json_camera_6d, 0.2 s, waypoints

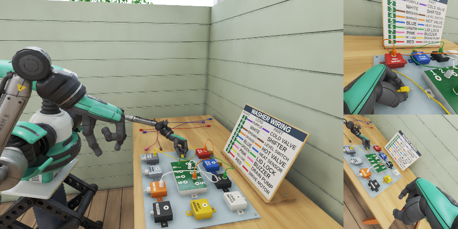R -146 76 455, 1 95 32, 84 -18 51, 15, tips 15 26 125, 15 68 125, 7 44 74, -10 40 66, -21 39 59. L 61 229 1126, 12 89 -44, -99 5 -16, 4, tips 16 -32 125, 16 -58 127, 6 -43 74, -10 -40 66, -21 -39 59. Base. Camera 594, 0 -95 -32
{"right": {"position": [-0.146, 0.076, 0.455], "rotation": [-0.537, -0.262, 0.802, 0.843, -0.180, 0.506], "gripper": 0.015, "thumb": [0.015, 0.026, 0.125], "index": [0.015, 0.068, 0.125], "middle": [0.007, 0.044, 0.074], "ring": [-0.010, 0.040, 0.066], "little": [-0.021, 0.039, 0.059]}, "left": {"position": [0.061, 0.229, 1.126], "rotation": [0.119, -0.448, -0.886, -0.986, 0.053, -0.159], "gripper": 0.004, "thumb": [0.016, -0.032, 0.125], "index": [0.016, -0.058, 0.127], "middle": [0.006, -0.043, 0.074], "ring": [-0.010, -0.040, 0.066], "little": [-0.021, -0.039, 0.059]}, "base": [0.000, 0.000, 0.000]}

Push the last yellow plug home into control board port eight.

{"right": {"position": [-0.146, 0.076, 0.455], "rotation": [-0.537, -0.262, 0.802, 0.844, -0.180, 0.506], "gripper": 0.015, "thumb": [0.015, 0.026, 0.125], "index": [0.015, 0.068, 0.125], "middle": [0.006, 0.044, 0.074], "ring": [-0.010, 0.040, 0.066], "little": [-0.021, 0.039, 0.059]}, "left": {"position": [0.061, 0.231, 1.127], "rotation": [0.120, -0.447, -0.886, -0.986, 0.050, -0.159], "gripper": 0.000, "thumb": [0.017, -0.047, 0.120], "index": [0.019, -0.042, 0.121], "middle": [0.007, -0.043, 0.071], "ring": [-0.010, -0.040, 0.063], "little": [-0.021, -0.039, 0.057]}, "base": [0.000, 0.000, 0.000]}
